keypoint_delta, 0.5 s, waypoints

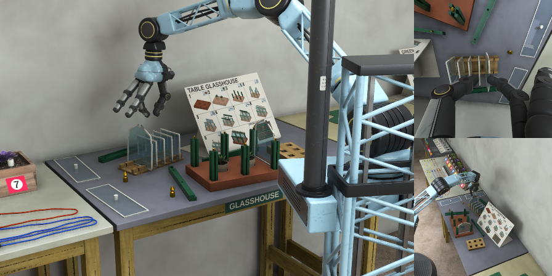R -194 579 2111, -6 100 -6, -74 -8 -67, 17, tips 0 -21 175, 30 118 163, 0 19 178, -30 124 157. Base. Camera 792, 0 31 95, 100 1 0

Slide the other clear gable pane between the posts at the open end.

R453515503495499498504500502t500500500i500504497m500500500r500500500
